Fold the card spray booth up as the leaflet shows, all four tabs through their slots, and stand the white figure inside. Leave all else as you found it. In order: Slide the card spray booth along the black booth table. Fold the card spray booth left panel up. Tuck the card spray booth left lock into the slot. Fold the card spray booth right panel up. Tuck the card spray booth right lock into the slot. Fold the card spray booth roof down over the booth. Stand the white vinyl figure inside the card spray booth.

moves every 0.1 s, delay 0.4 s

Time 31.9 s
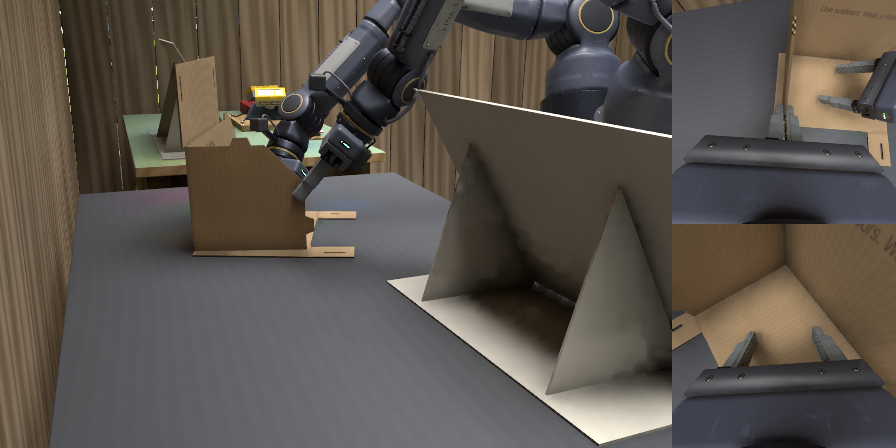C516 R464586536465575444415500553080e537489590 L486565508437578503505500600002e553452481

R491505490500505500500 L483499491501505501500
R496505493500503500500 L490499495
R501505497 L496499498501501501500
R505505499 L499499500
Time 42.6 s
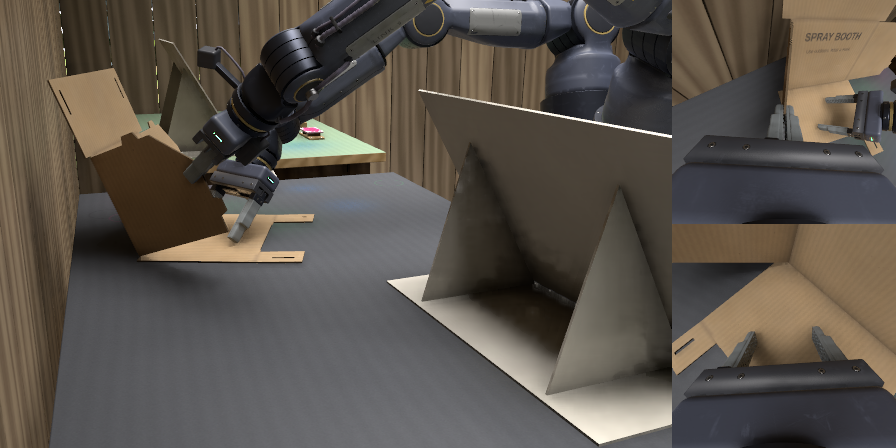C516 R450586526456575450425500566080e539500575 L451554488434567534537488592003e552467459

L510508520499486494500
L506505515499490494500
L504503511500493495500
R504507500501502499500 L503502503500498496500
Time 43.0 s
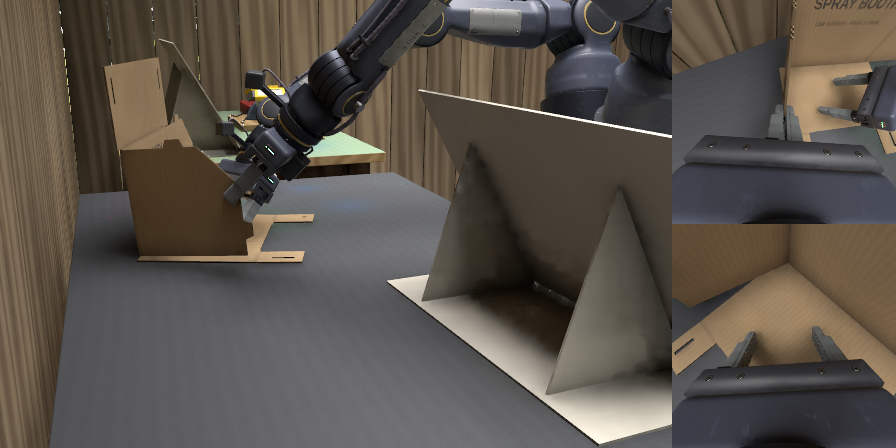C516 R450586526456575450425500566080e539500576 L463563495432572516522499598003e551462467

R506507497501504499500 L502502497500503497500
R509507492501507499500 L501503490500507497500
R512507487501510499500 L500503486500509497500
R513507485501511499500 L499503484501511498500
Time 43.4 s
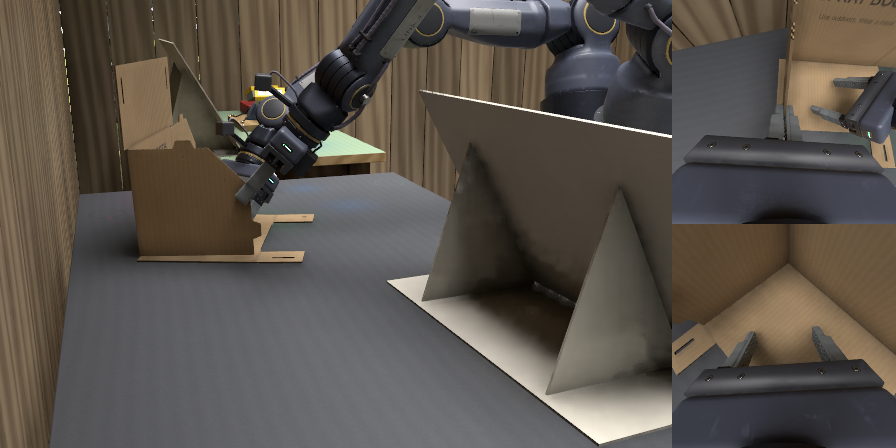C516 R450586526456575450425500566080e539500575 L465564501434575504506500600002e548458484

R512507486501510499500 L498504485501511498500
R510507488500508499500 L498503489500509498500
R508507492500505499500 L498503494500506498500
R506507497 L499503498500504498500
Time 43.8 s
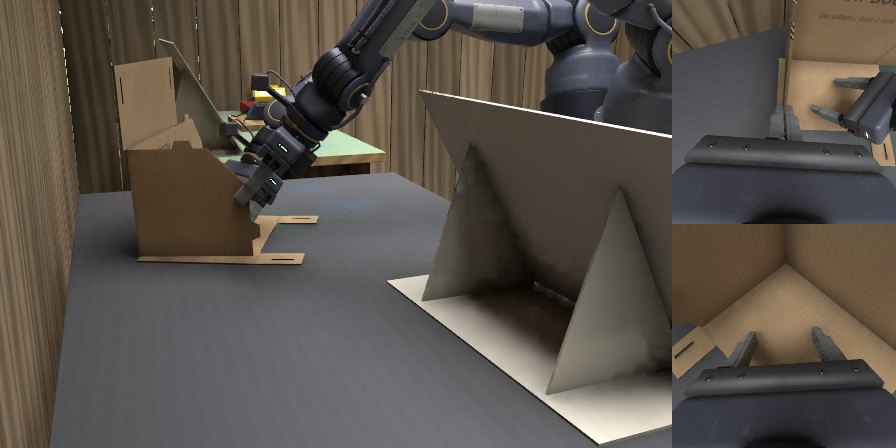C516 R451586524452575455432500573079e540497572 L465564498435576508513501599002e549458479

R504507500
hold
R503507500501500499500
hold
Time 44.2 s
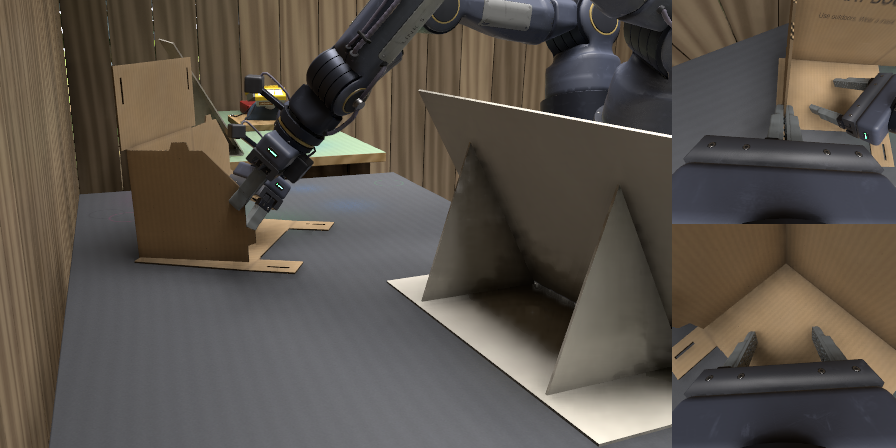C516 R454586520446574461441500581079e543494565 L464564493436576516525500597002e551461470

hold
hold
L502503504
L503504506
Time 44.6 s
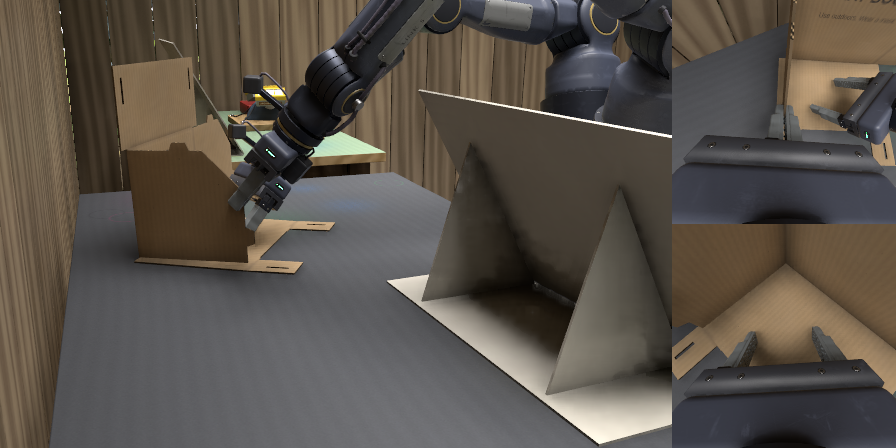C516 R454586520446574461441500581079e543494565 L464564492437576517526500597002e551461469

L503507505
L503509503
L503510503
L502509503
L501508503
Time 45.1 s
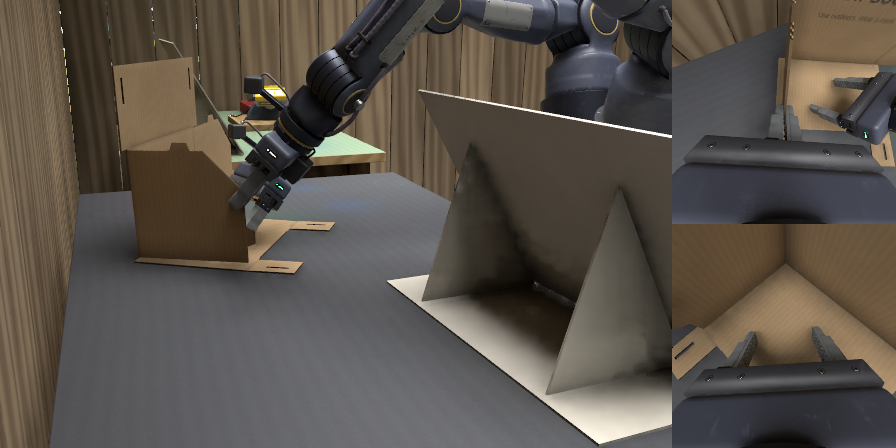C516 R454586520446575461442500581079e543494564 L464565493436575516525501597002e551461469

hold
hold
L502505503
L503504503
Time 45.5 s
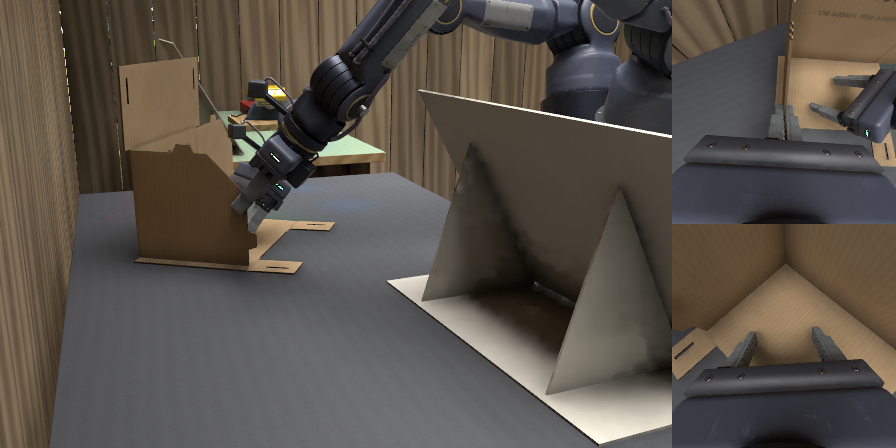C516 R454586520446575461442500581079e543494564 L465566493436575516525501597002e551462467

L504504504
hold
hold
L504505504
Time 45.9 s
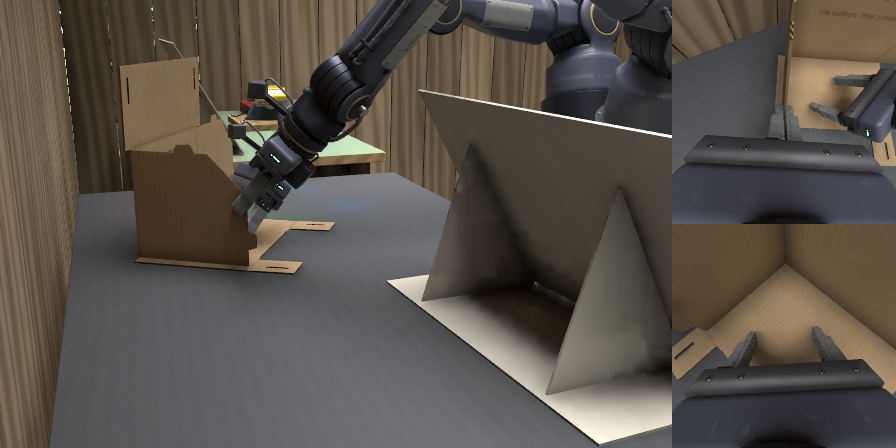C516 R454586520446575461442500581079e543494564 L465566493436575516525501597002e551462467

L504507504
L504509504
hold
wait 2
R507498501501500499460
